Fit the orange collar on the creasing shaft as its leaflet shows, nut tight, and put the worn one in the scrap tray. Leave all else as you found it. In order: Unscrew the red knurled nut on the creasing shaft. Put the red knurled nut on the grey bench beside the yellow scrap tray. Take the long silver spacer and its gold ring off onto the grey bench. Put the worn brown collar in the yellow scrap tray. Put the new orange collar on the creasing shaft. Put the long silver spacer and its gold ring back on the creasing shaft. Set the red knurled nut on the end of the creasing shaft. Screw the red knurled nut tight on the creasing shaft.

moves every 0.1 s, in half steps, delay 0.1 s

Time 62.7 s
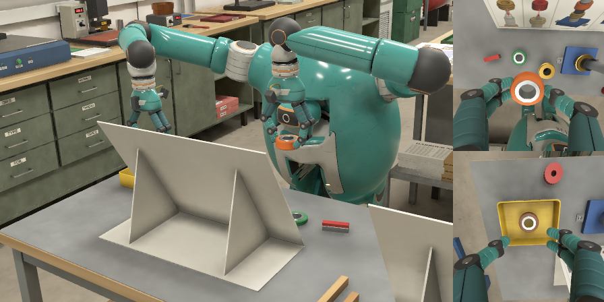C521 R443629618500600500582500443059t500461645i512537646m488538646e431571692 L527612567500600500418500557046t500531645i512469646m488468646e597570539

L408482549
L408486549
L408492549
L410496547
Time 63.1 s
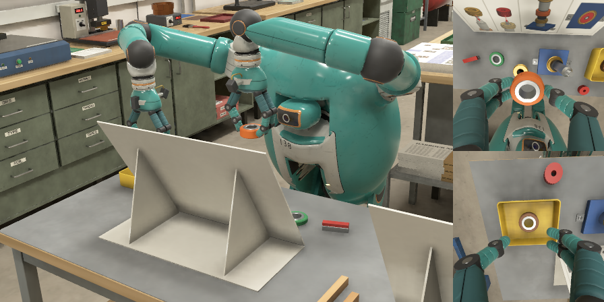C521 R443629618500600500582500443059t500461645i512537646m488538646e431571692 L507609577500600500418500557046t500531645i512469646m488468646e576565546

L421500541
L435506535
L458510521
L478512512
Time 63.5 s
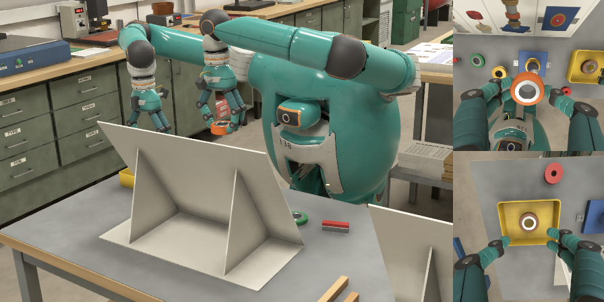C521 R443629618500600500582500443059t500461645i512537646m488538646e431571692 L491610586500600500418500557046t500531645i512469646m488468646e559565555

L490512505
L496510502
hold
hold
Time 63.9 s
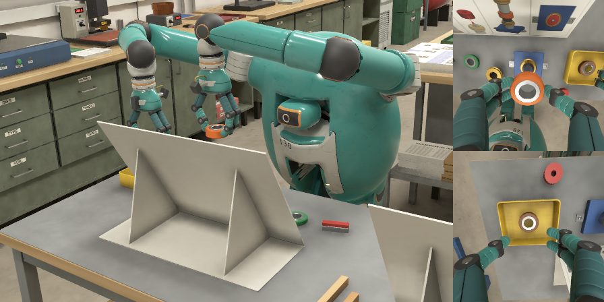C521 R443629618500600500582500443059t500461645i512537646m488538646e431571692 L489612587500600500418500557046t500531645i512469646m488468646e556566557

hold
L500512497
L497526494
L497532494
L499530499
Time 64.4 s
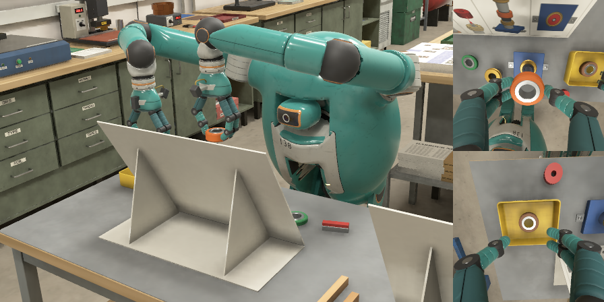C521 R443629618500600500582500443059t500461645i512537646m488538646e431571692 L489615586500600500418500557046t500531645i512469646m488468646e556568556

L500530500
L500530500
L500538500
L500546500
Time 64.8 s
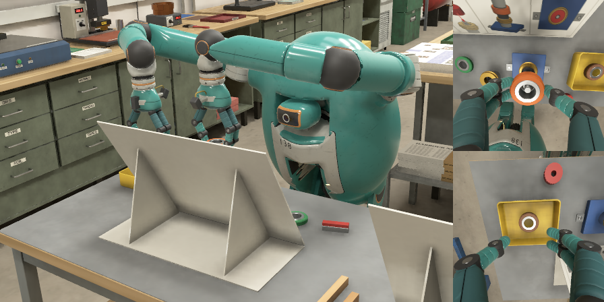C521 R443629618500600500582500443059t500461645i512537646m488538646e431571692 L488622586500600500418500557046t500531645i512469646m488468646e556571555

L500554500
L500556500
L500546500
L500532500
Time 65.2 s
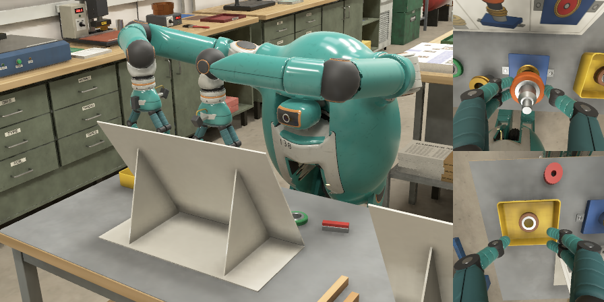C521 R443629618500600500582500443059t500461645i512537646m488538646e431571692 L488633586500600500418500557046t500531645i512469646m488468646e556578554

L500520500
L500512500
hold
hold
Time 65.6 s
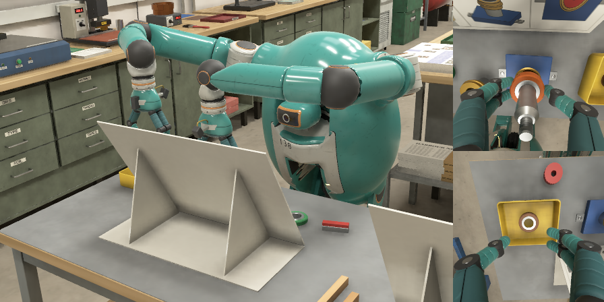C521 R443629618500600500582500443059t500461645i512537646m488538646e431571692 L488638586500600500418500557046t500531645i512469646m488468646e556580553

Rt500496501i500505501m500504501 Lt500475492i500520495m500522494
Rt500493501i500508501m500507501 Lt500491498i500507499m500508499
Ri500507500 Lt500501500i500499500m500499500
Rt500496500m500504500 L500498500t500502500i500498500m500498500
L500486500t500503500i500497500m500497500
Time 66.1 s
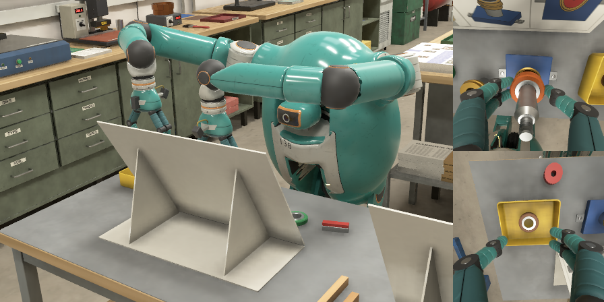C521 R443629618500600500582500443070t500456646i512543647m488543647e431571692 L488638586500600500418500557048t500533645i512468646m488467646e556580553

L500466500t500503500i500496500m500496500
L500438500t500509500i500491500m500492500
L501418501m500494500
L501402501t500506501i500495500
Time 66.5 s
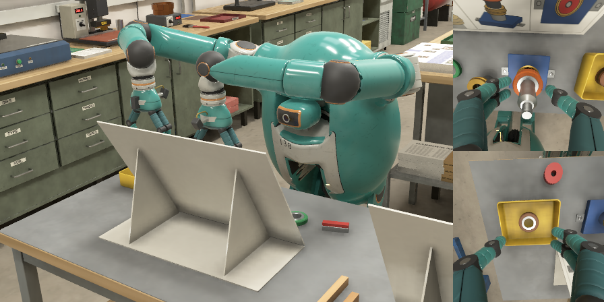C521 R443629618500600500582500443073t500454646i512545647m488545647e431571692 L488631586500600500418500557058t500537645i512463646m488462647e556577554

R501498499 L507402498e506442514
R508486497 L533424485
R519468491 L565448471
R535448480500502500500 L585476462
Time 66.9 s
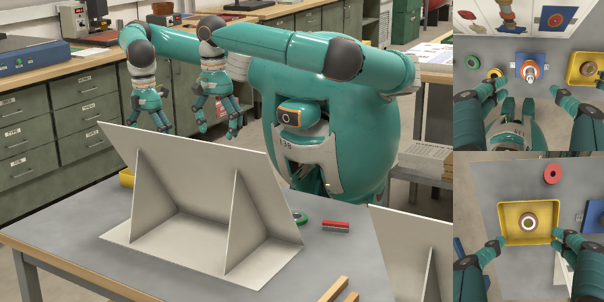C521 R444628618500600500582500443074t500454646i512545647m488545647e431571692 L491611585500600500418500557068t500543646i512458646m488458646e559565555

R547432473500508500500 L592494457
R561432467501518499500 L596502456
R574442459500528497500e509472440 L596502456
R583464455497534497500e513472433 L593500458
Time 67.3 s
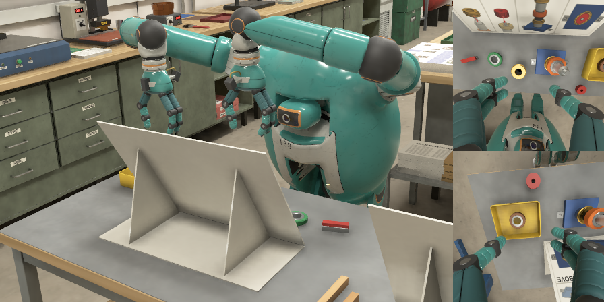C521 R454615613500600500578499438074t500454646i512545647m488545647e432567683 L511608576499600500418499557068t500543646i512458646m488458646e577565545

R589480452497534497500e517476426 L593500458
R593492450498534496500e520480423 L595498457
R594500449498536496500 L596502456
R594500449497534497500 L593500456
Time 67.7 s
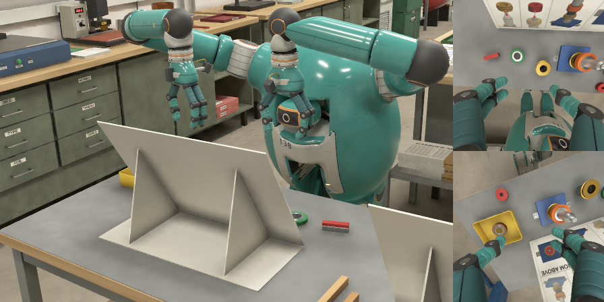C521 R473610602502600498560497420074t500454646i512545647m488545647e435562668 L532608567499600500418499557068t500543646i512458646m488458646e599567540

R592498451497534497500 L593500458e604502509
R592500451497534497500 L593500458e607500517
R593500450496534499500 L592500460e604500526
R594504448496534499500 L588502461501500499500
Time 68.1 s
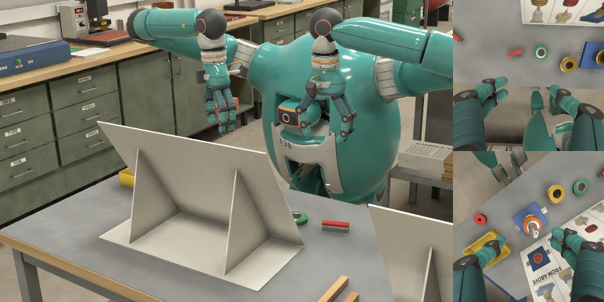C521 R493609591502600495537495407074t500454646i512545647m488545647e443558650 L552608557499600500418500557068t500543646i512458646m488458646e623568541

R590506450496536499500 L578500463
R582528456496534499500e557492436 L558500472
R567554464496534499500e550502446 L538500483
R540582477496532499500 L518500492
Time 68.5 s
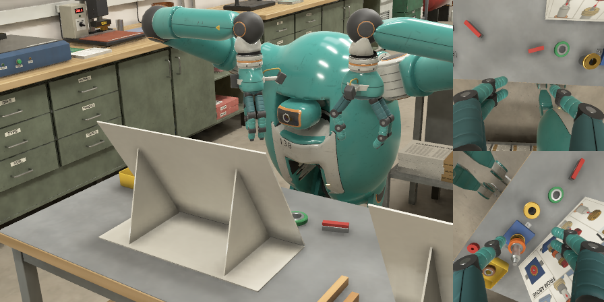C521 R515614579500600492509492401074t500454646i512545647m488545647e459555631 L570608549500600500418500557068t500543646i512458646m488458646e643568549

R517596491497528497500
R503592500499518499500
R499576501
R500554500
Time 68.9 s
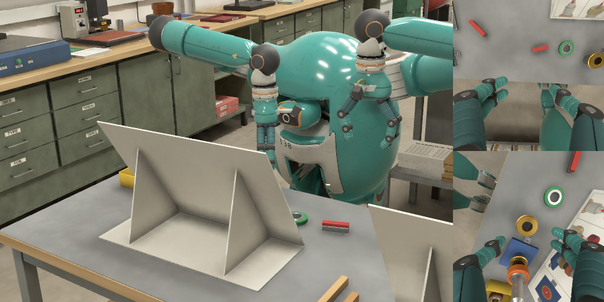C521 R518631577499600491492491401074t500454646i512545647m488545647e460561626 L571608549500600500418500557068t500543646i512458646m488458646e644568549

R500534500
R499518501
R499512501
hold
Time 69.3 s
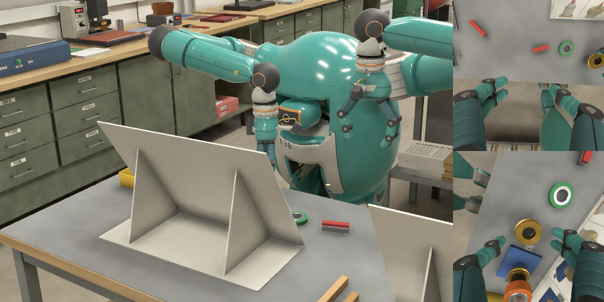C521 R518640577499600491492491401074t500454646i512545647m488545647e459566625 L571608549500600500418500557068t500543646i512458646m488458646e644568549

hold
hold
R500516497e503502497
R500532494e504510493
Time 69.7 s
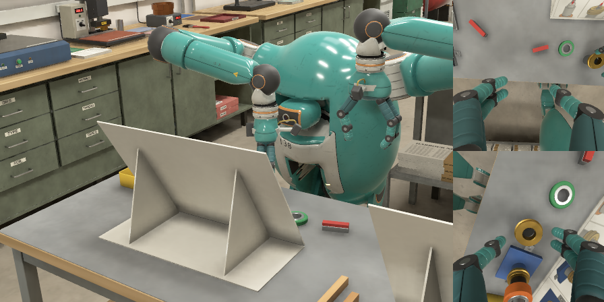C521 R518640577499600491492491401074t500454646i512545647m488545647e459566625 L571608549500600500418500557068t500543646i512458646m488458646e644568549

R498546496
R499552499
R499546499
R500534500
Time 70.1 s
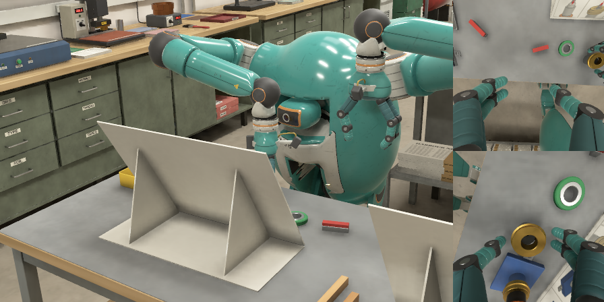C521 R518650577499600491492491401074t500454646i512545647m488545647e460572622 L571608549500600500418500557068t500543646i512458646m488458646e644568549

R500518500
R500506500
hold
hold
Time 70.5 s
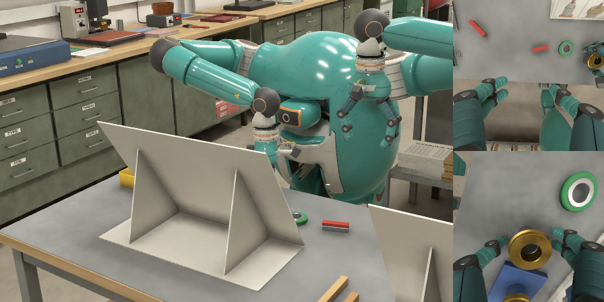C521 R518654576499600491492490401074t500454646i512545647m488545647e460573622 L571608549500600500418500557068t500543646i512458646m488458646e644568549

Rt500508500i500491500m500492500
Rt500512500i500488500m500488500
Rt500512500i500488500m500488500
Rt500512500i500488500m500488500
Rt500512500i500488500m500488500
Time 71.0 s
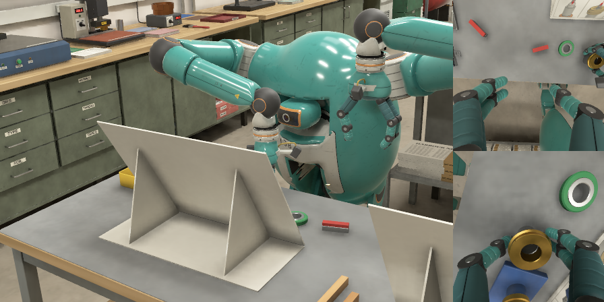C521 R518654576499600491492491401051t500466646i512534647m488534647e460573622 L571608549500600500418500557068t500543646i512458646m488458646e644568549

Rt500513500i500488500m500487500
Rt500503499i500498500m500498499
Rt500511496i500494498m500494497
Rt500522490i500485494m500485494
Rt500530485i500478491m500478491
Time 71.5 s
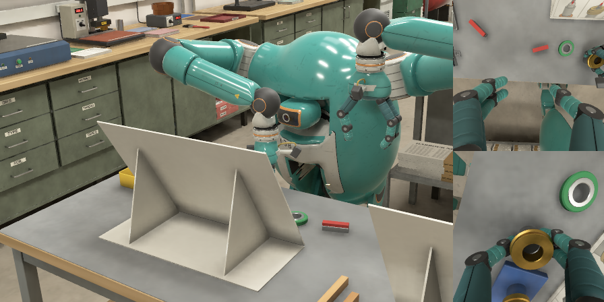C521 R518654577499600491492491401032t500475646i512524647m488524646e460573622 L571608549500600500418500557068t500543646i512458646m488458646e644568549

hold
Rt500530486i500475491m500476491
Rt500524490i500479493m500480494
Rt500520492i500482494m500483495
hold
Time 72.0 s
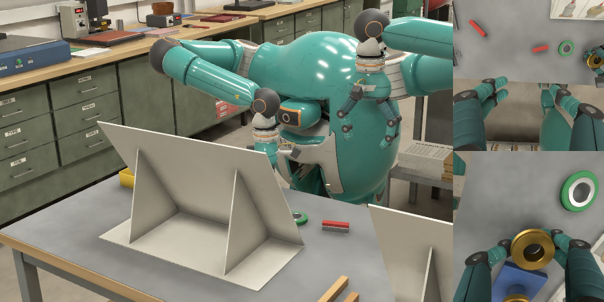C521 R518654576499600491492490401029t500477644i512524646m488523646e460573622 L571608549500600500418500557068t500543646i512458646m488458646e644568549

hold
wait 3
R501480501
R501458501
R500430500
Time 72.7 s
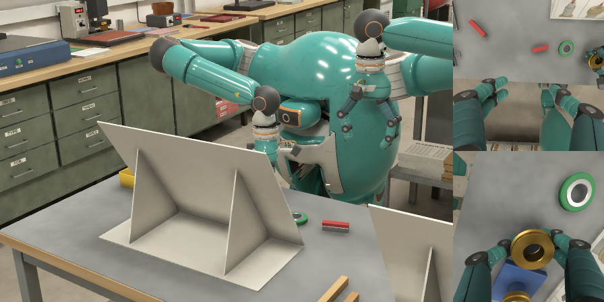C521 R518652577499600491492491401029t500477644i512524646m488523646e460573622 L571608549500600500418500557068t500543646i512458646m488458646e644568549

R500408500500496500500t500522491i500481493m500482494e501446520
R500394500500480500500t500525490i500478492m500480493
R500390500500462500500t500528488i500476491m500477492
R496392502500444500500t500529486i500475490m500476491
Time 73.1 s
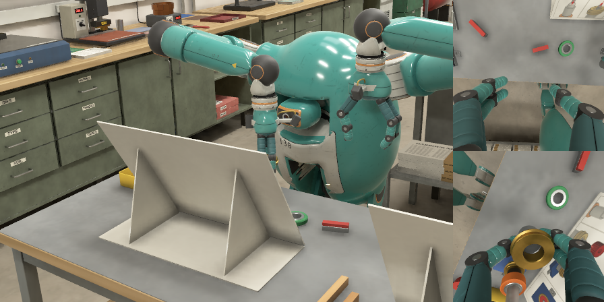C521 R518632577500600490502490400029t500477644i512523646m488522646e459563626 L571608549500600500418500557068t500543646i512458646m488458646e644568549

R487396505500434500500t500530486
R462412511500430500500m500477491e474482536
R436434522500430500500e458496548
R413462531500430500500e444510560
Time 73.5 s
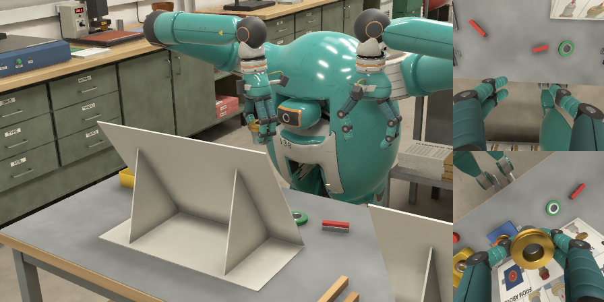C521 R512611578505600491549490413028t500477644i512523646m488522646e456557632 L571608549500600500418500557068t500543646i512458646m488458646e644568549

R402486535500434503500
R411504532500452503500
R429510524500472500500
R457516514500486500500
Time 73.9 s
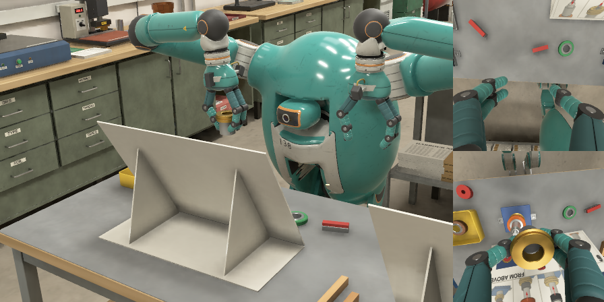C521 R493609585508599494579490440028t500477644i512523646m488522646e444561645 L571608549500600500418500557068t500543646i512458646m488458646e644568549

R479518508
R494516503501500501500
R499510501
R500504500
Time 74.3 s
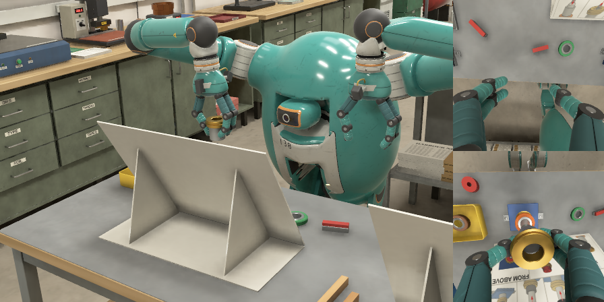C521 R489613587508600495582490443028t500477644i512523646m488522646e440565650 L571608549500600500418500557068t500543646i512458646m488458646e644568549

hold
hold
R500508500
R497520500
R497528500
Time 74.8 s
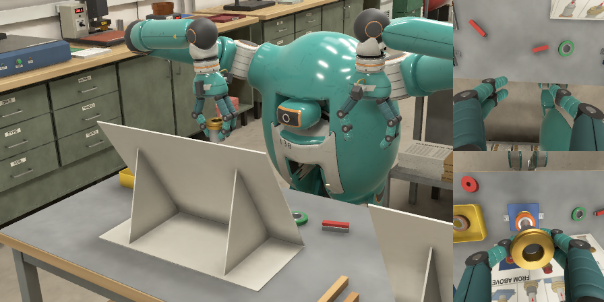C521 R489614587508600495582490443028t500477644i512523646m488522646e440565649 L571608549500600500418500557068t500543646i512458646m488458646e644568549

R499526499
R500528500
R500530500e496510502
R500536500e496510502 L500500500
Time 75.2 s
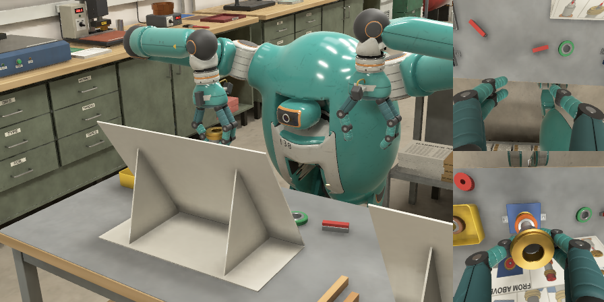C521 R488621587508600495582490443028t500477644i512523646m488522646e439569649 L571608549500600500418500557068t500543646i512458646m488458646e644568549

R501542501e494518500
R501536501e496516499
R500526500e497510500
R500514500
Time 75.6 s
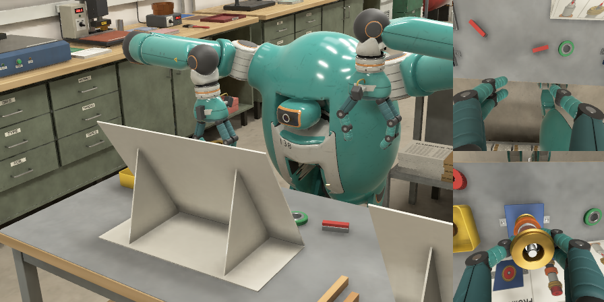C521 R488629587508600495582491443028t500477644i512523646m488522646e438572649 L571608549500600500418500557068t500543646i512458646m488458646e644568549

R500508500
hold
hold
R500502500t500522491i500480493m500482494
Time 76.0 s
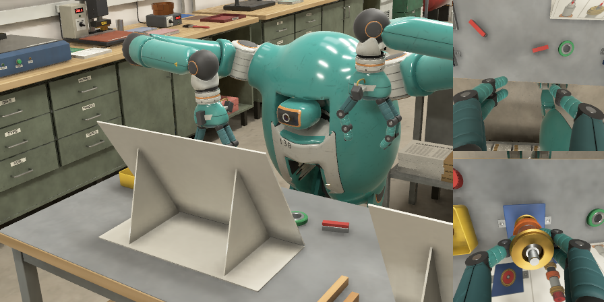C521 R488632587508600494582490443030t500476644i512524646m488523646e438573649 L571608549500600500418500557068t500543646i512458646m488458646e644568549

Rt500508497i500493498m500494498
Rt500499500i500501500m500501500
Rt500498500i500502500m500502500
Rt500497500i500503500m500503500
Rt500497500i500504500m500504500
Rt500487500i500512500m500513500
Rt500483501i500516501m500517501
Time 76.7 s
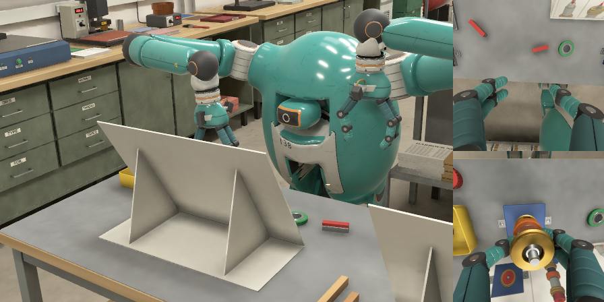C521 R488632587508600495582491443038t500472645i512528646m488527646e438573649 L571608549500600500418500557068t500543646i512458646m488458646e644568549

hold
Ri500507500m500508500
hold
hold
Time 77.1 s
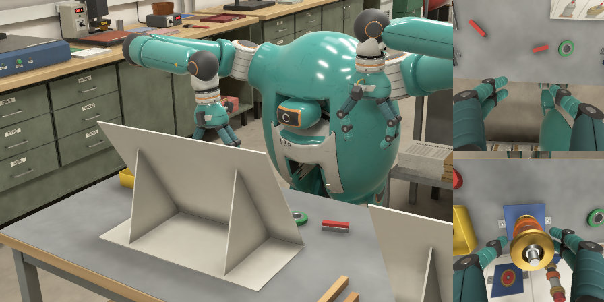C521 R488632587508600495582491443068t500457646i512542647m488542647e438573649 L571608549500600500418500557068t500543646i512458646m488458646e644568549

R500496500i500501500
R500480500
R500458500
R500430500
R499412504
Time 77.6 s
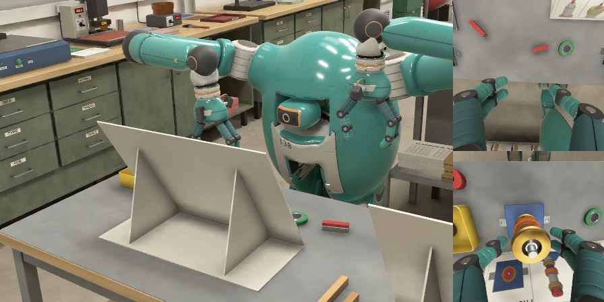C521 R488628587508600495582490443069t500456646i512543647m488543647e438571649 L571608549500600500418500557068t500543646i512458646m488458646e644568549

R490418531
R481438562e485470560
R471466587e476478587
R465488602
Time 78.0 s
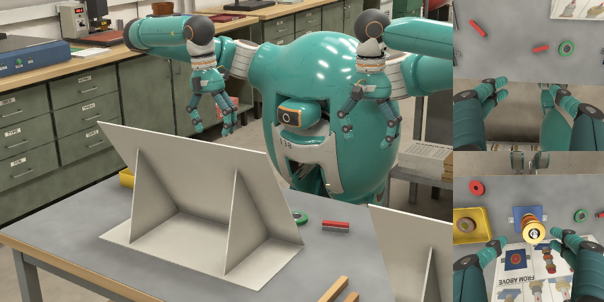C521 R486611593508600494582490443069t500456646i512543647m488543647e438564656 L571608548500600500418500557068t500543646i512458646m488458646e644568549

R464498606503500503500
R466502605504500504500
R465510602504500504500
R468526596504500504500
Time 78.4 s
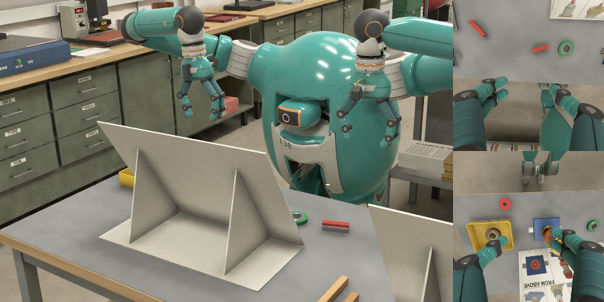C521 R478609616506600495582492443069t500456646i512543647m488543647e433563679 L571608549500600500418500557068t500543646i512458646m488458646e644568549

R476556573504500504500
R486586544504500504500
R492604517504500504500
R497608503504500504500e490524488
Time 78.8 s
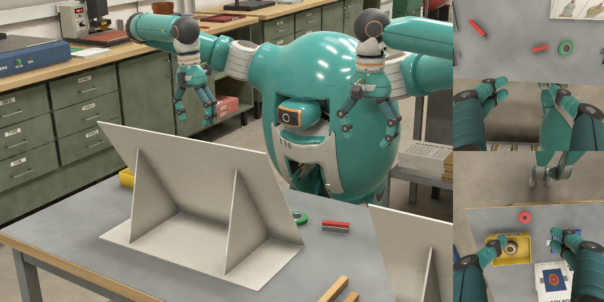C521 R473621632503600497582496443069t500456646i512543647m488543647e433567697 L571608549500600500418500557068t500543646i512458646m488458646e644568549

R500600500
R503586500502500504500
R501562501
R499536499500500500500e493534493 Le500500500
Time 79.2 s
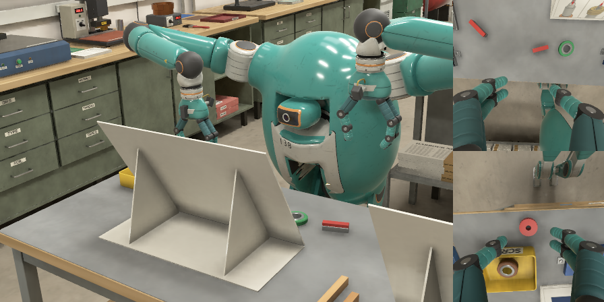C521 R473643633500600500582500443069t500456646i512543647m488543647e431573693 L571608549500600500418500557068t500543646i512458646m488458646e644568549

R499520499e493532502
R500512500e497520497
R500506500e499510499
hold
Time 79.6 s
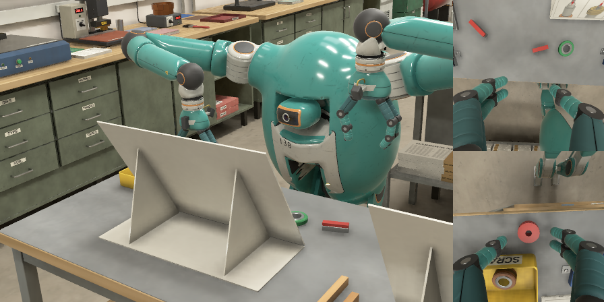C521 R473649633500600500582500443069t500456646i512543647m488543647e429580692 L571608549500600500418500557068t500543646i512458646m488458646e644568549

hold
hold
hold
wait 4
R500514500t500508500i500492500m500492500e497526497
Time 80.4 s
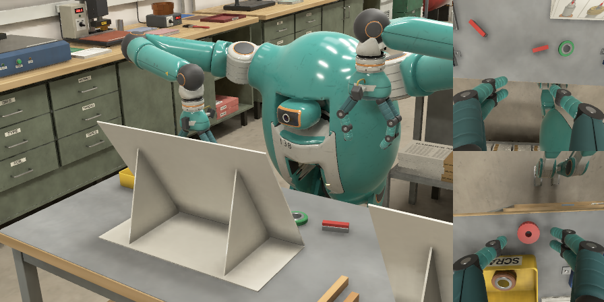C521 R473649633500600500582500443069t500456646i512543647m488543647e429580692 L571608549500600500418500557068t500543646i512458646m488458646e644568549

R501528501t500512500i500488500m500488500e494546497
R501532501t500512500i500488500m500488500e496542496
R500526500t500512500i500488500m500488500e498524496
R500514500t500511500i500488500m500488500e499510501
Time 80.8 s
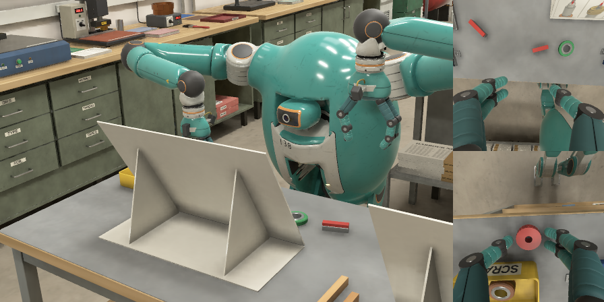C521 R473654633500600500582500443047t500468646i512532647m488532647e428586692 L571608549500600500418500557068t500543646i512458646m488458646e644568549

Rt500509498i500493499m500494499
Rt500519493i500486496m500487496
Rt500529487i500478492m500479492
Rt500530486i500476491m500476491
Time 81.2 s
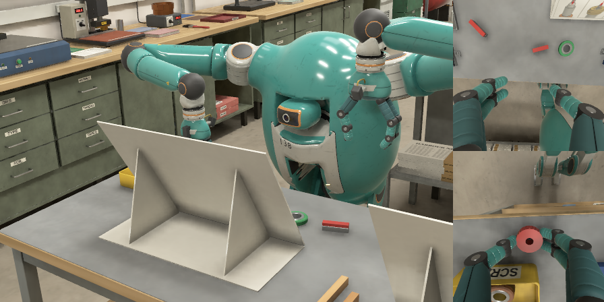C521 R473655633500600500582500443033t500475645i512525647m488525646e428588692 L571608549500600500418500557068t500543646i512458646m488458646e644568549

Rt500531486i500474490m500475491
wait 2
R500492500m500474491
R500480500
R500466500e500492506
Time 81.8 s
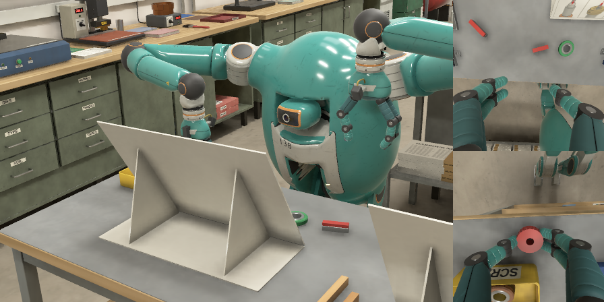C521 R473655633500600500582500443032t500476644i512525646m488525646e428587692 L571608549500600500418500557068t500543646i512458646m488458646e644568549

R500456500
R500444500
R501434499500498500500
R500430500500488500500
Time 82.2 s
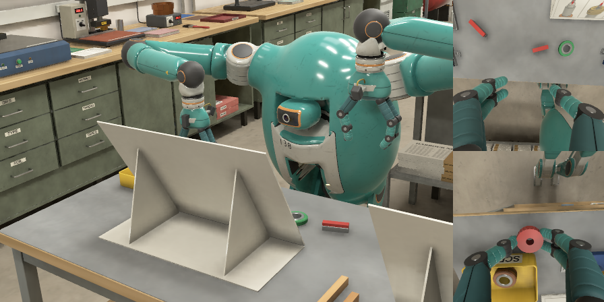C521 R473645633500600500582500443032t500476644i512525646m488525646e429584693 L571608549500600500418500557068t500543646i512458646m488458646e644568549

R500430500500472500500
R500430500500448500500
R500428500501424501500
R500430497501412501500
